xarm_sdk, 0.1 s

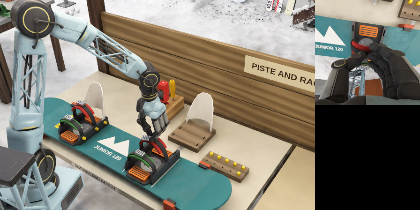R 467 -287 225, 0 0 -100, -19 -98 1, 2, tips 0 -16 176, 30 13 178, 0 9 176, -30 13 178. Base. Camera -652 -810 1239, 75 33 -58, 36 -93 -6
arm.set_servo_cartesian([467.1, -287.1, 225.2, 179.7, 0.1, -10.9])
arm.set_gripper_position(12)
arm.move_thumb(0.0, -16.1, 175.9)
arm.move_index(30.3, 12.9, 178.0)
arm.move_middle(0.0, 9.4, 175.5)
arm.move_ring(-30.3, 12.9, 177.9)
base.move(0.0, 0.0, 0.0)

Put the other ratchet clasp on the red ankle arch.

arm.set_servo_cartesian([467.0, -283.4, 212.1, 180.1, 0.3, -10.8])
arm.set_gripper_position(159)
arm.move_thumb(0.0, -23.1, 175.9)
arm.move_index(30.3, 20.9, 178.0)
arm.move_middle(0.0, 33.4, 184.5)
arm.move_ring(-30.3, 20.9, 177.9)
base.move(-0.1, 0.0, 0.0)
